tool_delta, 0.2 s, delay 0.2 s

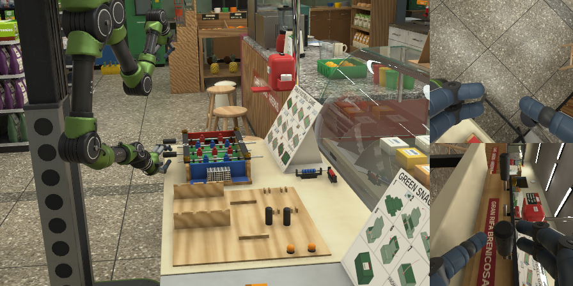R -216 696 2015, 47 4 88, -4 -100 7, 34, tips 0 -26 145, 12 25 147, -12 25 146. L -278 391 2570, -24 94 24, 71 0 71, 36, tips 0 27 129, 12 -26 130, -12 -26 131. Base. Camera 1559, -1 31 95, 100 4 0

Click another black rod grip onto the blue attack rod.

R476508446513482506502t500498500i500500500m500501500 L500500500500500500499t500500500i500500500m500500499
